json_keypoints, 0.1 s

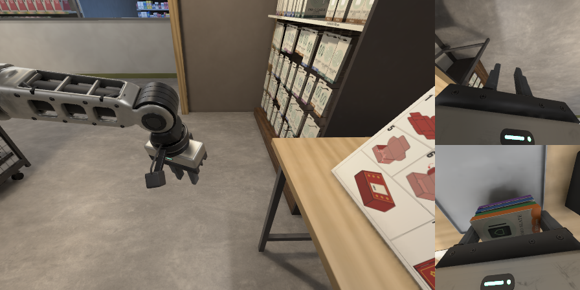R 341 -607 55, -1 4 -100, -96 -29 0, 99. L 413 176 64, 26 -3 -97, 13 99 0, 30. Base. Camera 124 23 391, 78 21 -59, 26 -97 0
{"right": {"points": [342.2, -611.2, 174.8, 398.1, -589.9, 54.9, 283.7, -624.0, 54.9]}, "left": {"points": [382.3, 179.5, 180.0, 416.2, 200.7, 64.1, 409.6, 150.8, 64.0]}, "base": [0.0, 0.0, 0.000]}

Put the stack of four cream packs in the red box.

{"right": {"points": [343.3, -610.9, 204.8, 397.1, -590.2, 84.8, 286.6, -623.2, 85.0]}, "base": [-0.2, 0.0, 0.000]}
